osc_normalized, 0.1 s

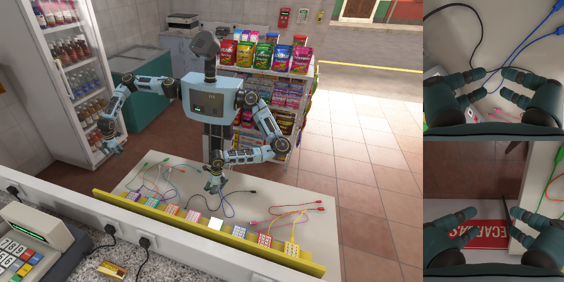R 368 -512 111, 8 -2 -100, -2 100 -2, 47, tips 19 -32 115, 19 32 115, -19 32 115, -19 -31 115. L 381 155 87, 1 0 -100, -93 36 -1, 20, tips 19 18 109, 19 -18 109, -19 -18 109, -19 18 109. Base. Camera 1125 406 1013, -75 -28 -61, -35 94 0

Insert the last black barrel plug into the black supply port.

[0.000, 0.000, 0.000, 0.000, 0.000, 0.000, 0.16, 0.000, 0.000, 0.000, 0.000, 0.000, 0.000, 0.000, 0.000, 0.000, 0.000, 0.000, 0.000, -0.059, 0.153, 0.008, -0.003, 0.001, 0.230, 0.65, 0.000, 0.000, 0.000, 0.000, 0.000, 0.000, 0.000, 0.000, 0.000, 0.000, 0.000, 0.000, 0.000, 0.000, 0.000]
